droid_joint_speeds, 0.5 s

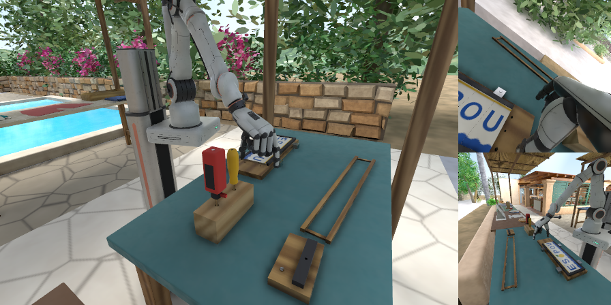R joints 36 9 133 72 13 -93, 492 -243 70, -2 0 -100, 95 -31 -2, 84, tips 22 -6 177, 21 138 178, 9 62 106, -14 57 94, -31 55 84. Torso joints 521. Base. Camera 637 -987 419, -30 87 -39, 95 32 -4

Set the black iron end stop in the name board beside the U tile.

[0.11, 0.45, -0.69, -1.26, 0.05, 1.36, 0.32, -0.001, -0.003, -0.002, 0.000, 0.000, 0.000, 0.000, 0.000, 0.000, 0.000, 0.000, 0.000, 0.000, 0.000, 0.000, 0.000, 0.000, 0.000, 0.000]
